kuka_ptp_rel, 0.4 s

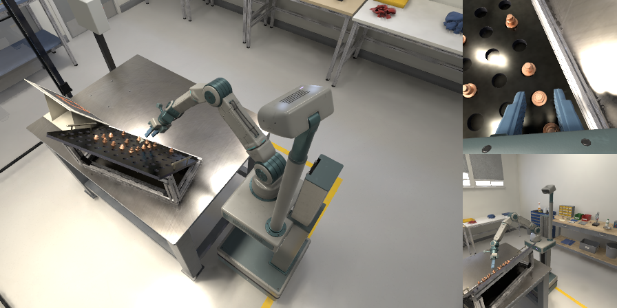R joints 10 49 12 89 65 28 137, 738 99 115, 47 53 -71, -10 -76 -64, 35. Torso joints 590. Base. Camera -199 626 1284, 35 -47 -81, -81 -59 -1

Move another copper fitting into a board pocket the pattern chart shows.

PTP_REL {A1 13.87, A2 -5.69, A3 13.79, A4 17.85, A5 15.44, A6 -9.28, A7 -22.52}
